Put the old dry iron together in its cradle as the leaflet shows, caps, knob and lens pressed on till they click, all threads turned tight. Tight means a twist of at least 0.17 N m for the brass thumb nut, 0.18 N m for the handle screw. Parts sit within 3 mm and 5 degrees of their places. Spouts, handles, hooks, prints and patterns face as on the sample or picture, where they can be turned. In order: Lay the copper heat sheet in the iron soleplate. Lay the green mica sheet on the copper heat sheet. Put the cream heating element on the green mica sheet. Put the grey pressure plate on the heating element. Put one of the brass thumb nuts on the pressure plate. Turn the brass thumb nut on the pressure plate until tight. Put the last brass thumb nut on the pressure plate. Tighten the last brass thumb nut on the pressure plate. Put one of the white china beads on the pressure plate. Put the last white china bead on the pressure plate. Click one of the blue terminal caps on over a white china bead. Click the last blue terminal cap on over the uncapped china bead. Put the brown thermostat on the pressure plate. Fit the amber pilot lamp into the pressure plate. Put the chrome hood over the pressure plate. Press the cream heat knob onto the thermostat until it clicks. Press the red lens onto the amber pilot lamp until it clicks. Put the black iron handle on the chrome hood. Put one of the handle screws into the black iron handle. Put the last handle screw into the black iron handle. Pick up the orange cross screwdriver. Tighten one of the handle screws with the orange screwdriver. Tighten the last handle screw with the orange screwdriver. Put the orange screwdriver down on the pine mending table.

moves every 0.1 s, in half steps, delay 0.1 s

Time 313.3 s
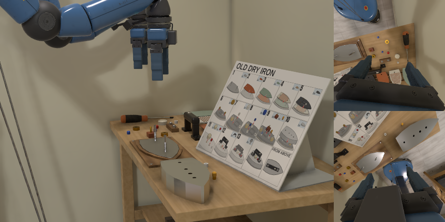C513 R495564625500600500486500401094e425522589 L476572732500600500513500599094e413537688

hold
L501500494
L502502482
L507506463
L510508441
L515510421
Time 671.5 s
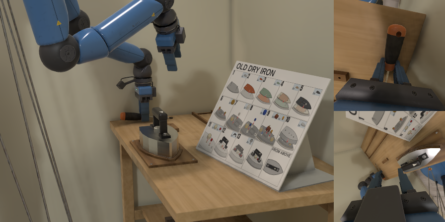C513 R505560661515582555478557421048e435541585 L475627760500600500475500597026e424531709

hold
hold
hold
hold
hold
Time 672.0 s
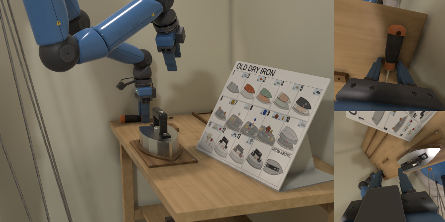C513 R505560661515582555478557421048e435541585 L475627759500600500475500597042e425531710

hold
hold
L499486502
L499472502
L496450499
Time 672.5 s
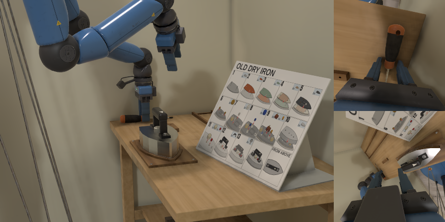C513 R505560661515582555478557421048e435541585 L475625759500600500475500597042e424532709

L491432496
L476424492
L465430490
L469448492
L479470495
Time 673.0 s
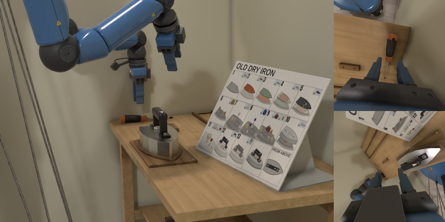C513 R505560660515582555478557421048e435541585 L470607758500600501475499597042e415537701

L491488498
hold
L500500500
hold
hold
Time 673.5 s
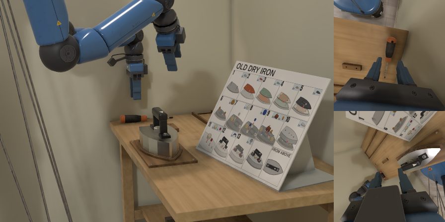C513 R505560661515582555478557421048e435541585 L468605757500600500475500597042e413538700

hold
hold
hold
hold
hold
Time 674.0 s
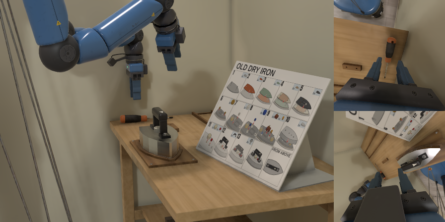C513 R505560661515582555478557421048e435541585 L468605757500600500475500597042e413538700

L500498500
hold
hold
hold
hold
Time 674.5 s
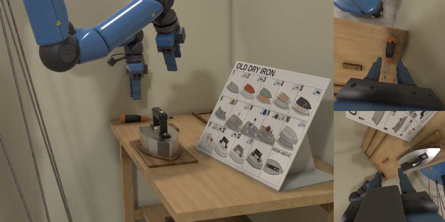C513 R505560661515582555478557421048e435541585 L468605757500600500475500597042e413538700

done
